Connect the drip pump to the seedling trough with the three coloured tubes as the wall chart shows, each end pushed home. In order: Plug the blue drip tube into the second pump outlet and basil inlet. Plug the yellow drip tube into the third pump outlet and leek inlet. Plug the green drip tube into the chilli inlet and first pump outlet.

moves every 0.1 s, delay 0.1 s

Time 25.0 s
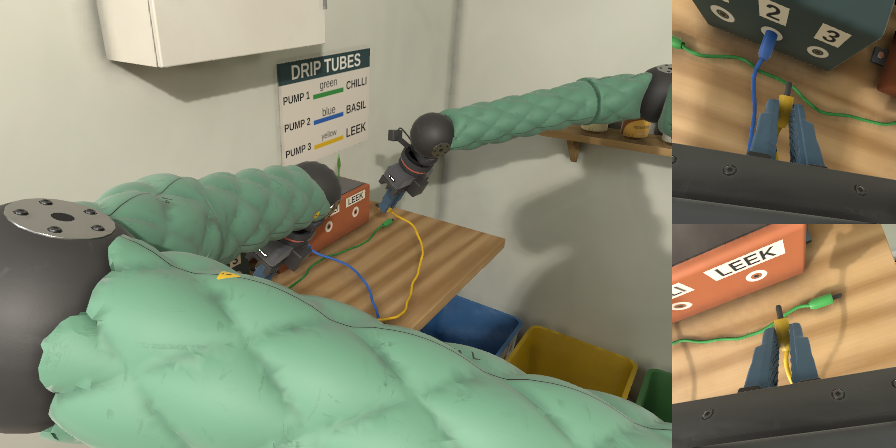C525 R527616518463586535569500572012e672552519 L467616441457587526554501584013e464536305

R481512505500493500500 L490512518501507500500
R486511504500497500500 L491511512500503500500
R492507503 L494507506
R497502501 L498503502
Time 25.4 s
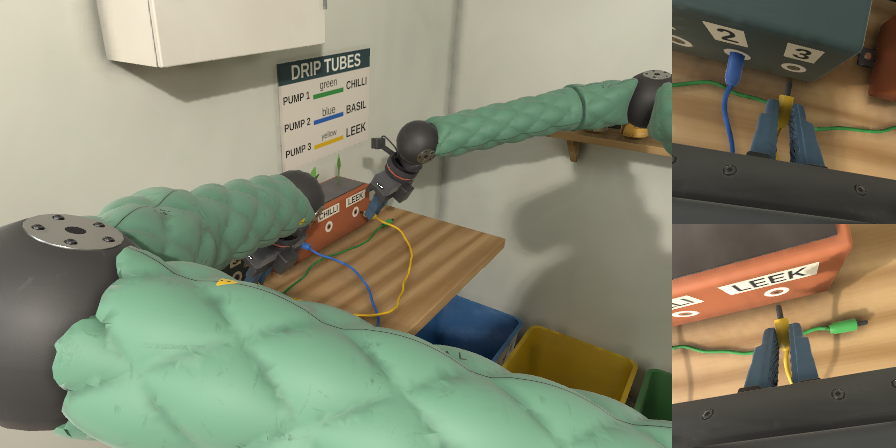C525 R520621521460586531562500579012e667555520 L463621448460587530562500579013e463540310

R500499499501500501500
hold
hold
R497498501499500499500 L497498501500500499500
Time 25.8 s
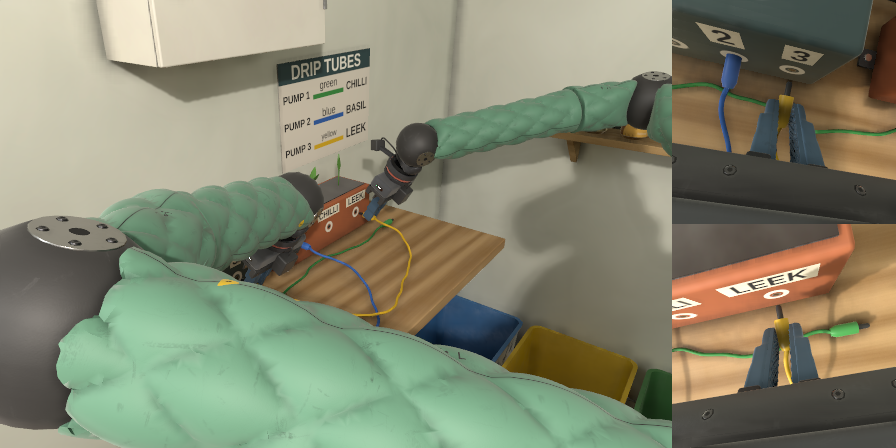C525 R520622521460586532562500579012e666555520 L463622448460586531561500579013e463541310

R495498503 L494498503499500498500
R494498503 L494499503
R495498503 L495499503
R495498503 L495498503
